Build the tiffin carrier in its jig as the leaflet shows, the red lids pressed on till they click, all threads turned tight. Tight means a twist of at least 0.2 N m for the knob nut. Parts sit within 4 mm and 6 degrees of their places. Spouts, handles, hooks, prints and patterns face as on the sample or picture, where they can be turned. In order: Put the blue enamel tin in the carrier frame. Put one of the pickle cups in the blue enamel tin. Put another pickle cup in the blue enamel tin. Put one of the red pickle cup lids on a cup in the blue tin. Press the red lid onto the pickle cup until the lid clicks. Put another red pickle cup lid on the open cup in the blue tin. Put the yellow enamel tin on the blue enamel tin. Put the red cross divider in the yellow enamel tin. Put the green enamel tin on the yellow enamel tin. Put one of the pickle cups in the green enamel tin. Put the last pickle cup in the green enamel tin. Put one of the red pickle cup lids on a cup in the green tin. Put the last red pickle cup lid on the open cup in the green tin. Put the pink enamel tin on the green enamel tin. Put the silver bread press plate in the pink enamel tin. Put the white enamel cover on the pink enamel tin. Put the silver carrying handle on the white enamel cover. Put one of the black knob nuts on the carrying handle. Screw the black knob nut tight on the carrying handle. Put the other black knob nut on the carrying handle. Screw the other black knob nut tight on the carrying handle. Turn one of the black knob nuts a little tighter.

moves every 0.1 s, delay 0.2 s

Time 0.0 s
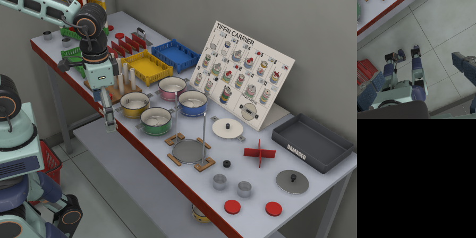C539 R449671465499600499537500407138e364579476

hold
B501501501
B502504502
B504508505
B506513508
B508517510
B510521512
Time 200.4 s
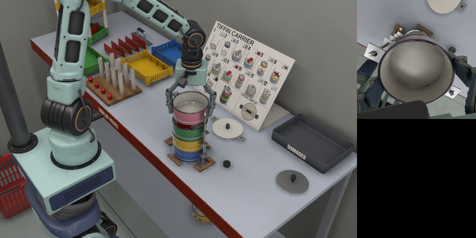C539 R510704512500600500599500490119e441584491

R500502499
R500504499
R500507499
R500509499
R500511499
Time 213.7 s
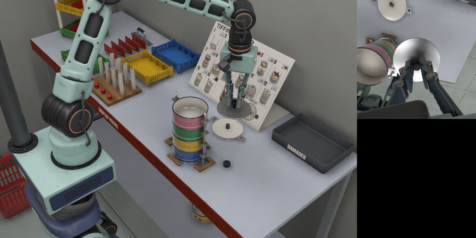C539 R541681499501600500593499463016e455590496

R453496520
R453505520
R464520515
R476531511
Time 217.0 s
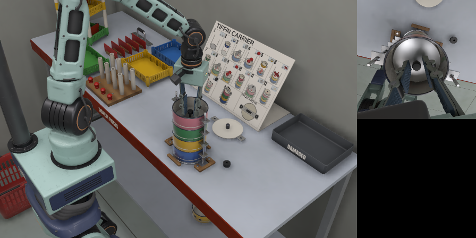C539 R510703512500600500593500464028e439584491

R499465500
R504458504
R516463513
R527478523
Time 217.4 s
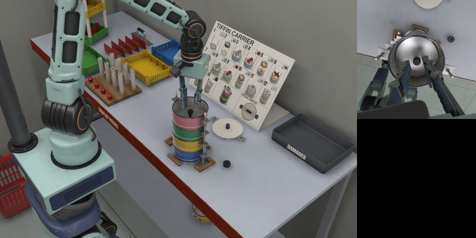C539 R510694512500600500593500464028e437582486

R534499530
R535518531
R534530530
R532536527e529527539
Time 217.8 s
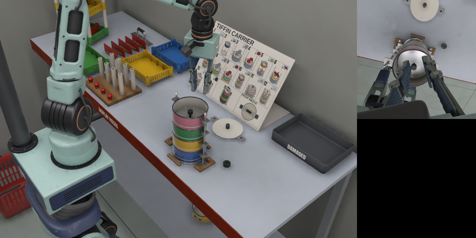C539 R520684521500600500593500463028e441585493

R530538525
R529539525
R528540524
R525543522
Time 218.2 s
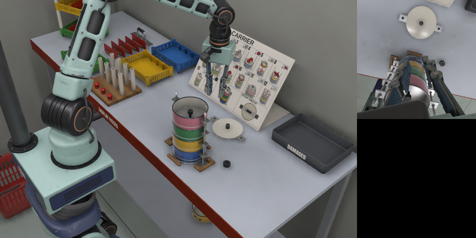C539 R534698532499600499593501463028e454597511

R521546518
R516548513
R510548508e516527515
R505542505
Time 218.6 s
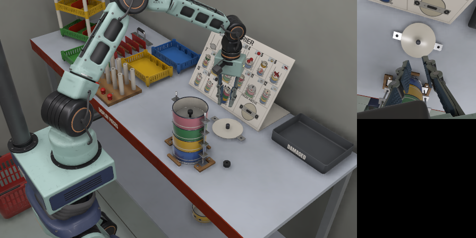C539 R544716541499600500593501464028e467610520

R503530502
R501518500
R500507499500500499500
hold
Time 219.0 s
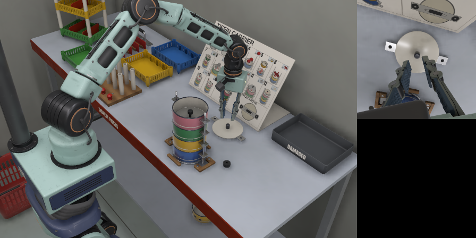C539 R547734544499600500593501464028e473620525

hold
R500500500
R500502501500500500506
R501507501
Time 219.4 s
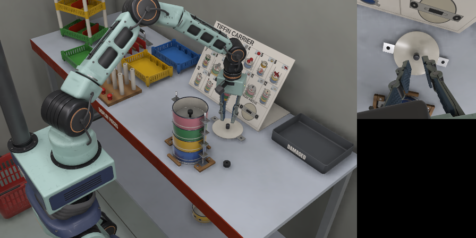C539 R547735544500600500593500463028e473621525

R501513501
R502518501
R501518502
R500515501
